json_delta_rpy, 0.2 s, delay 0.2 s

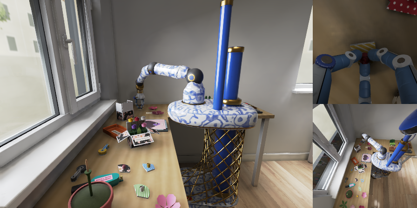R 523 -409 20, 0 -1 -100, 60 -80 0, 12, tips 0 -14 146, 12 7 146, -12 7 146. Base. Camera 176 1044 445, 13 -96 -26, -99 -13 -2

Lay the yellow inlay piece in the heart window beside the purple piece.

{"arm": {"position": {"x": -0.1, "y": 0.1, "z": 7.5}, "grip": 0.00}}
